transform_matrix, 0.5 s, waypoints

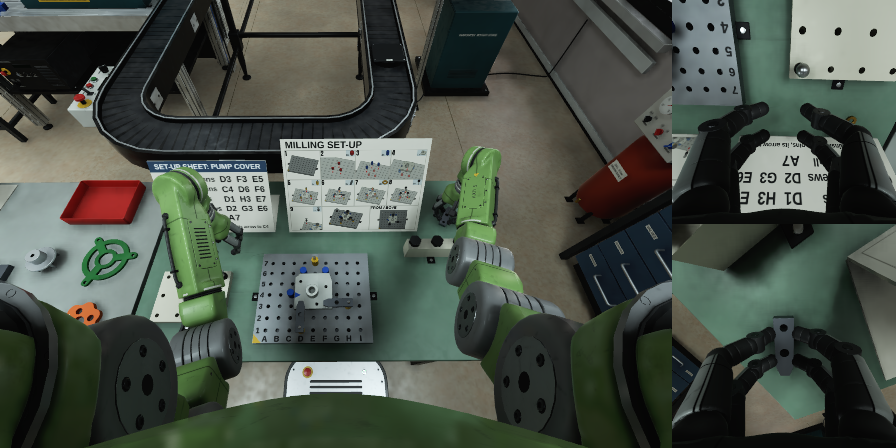R 582 -368 27, 0 0 -100, 50 87 0, 17, tips 18 -16 146, 18 17 146, -18 17 146, -18 -16 146. L 430 304 120, 0 0 -100, -1 100 0, 34, tips 18 25 147, 18 -25 147, -18 -25 147, -18 25 147. Base. Head 0 60. Camera 101 -1 808, 50 0 -87, 0 -100 0
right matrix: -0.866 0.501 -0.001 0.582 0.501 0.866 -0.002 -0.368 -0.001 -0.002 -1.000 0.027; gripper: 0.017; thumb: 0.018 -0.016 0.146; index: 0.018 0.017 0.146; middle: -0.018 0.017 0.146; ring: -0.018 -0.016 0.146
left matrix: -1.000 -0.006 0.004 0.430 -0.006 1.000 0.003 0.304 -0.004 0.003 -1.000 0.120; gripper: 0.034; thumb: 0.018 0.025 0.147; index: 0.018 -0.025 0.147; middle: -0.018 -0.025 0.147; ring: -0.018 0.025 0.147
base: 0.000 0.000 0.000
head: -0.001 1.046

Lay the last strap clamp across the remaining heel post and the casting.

right matrix: -0.865 0.501 -0.001 0.582 0.501 0.865 -0.002 -0.369 -0.001 -0.002 -1.000 0.127; gripper: 0.002; thumb: 0.018 -0.002 0.141; index: 0.018 -0.002 0.138; middle: -0.018 -0.002 0.138; ring: -0.018 0.003 0.139
left matrix: -1.000 -0.006 0.003 0.430 -0.006 1.000 0.003 0.304 -0.003 0.003 -1.000 0.120; thumb: 0.018 0.026 0.146; ring: -0.018 0.024 0.147
head: -0.001 1.045
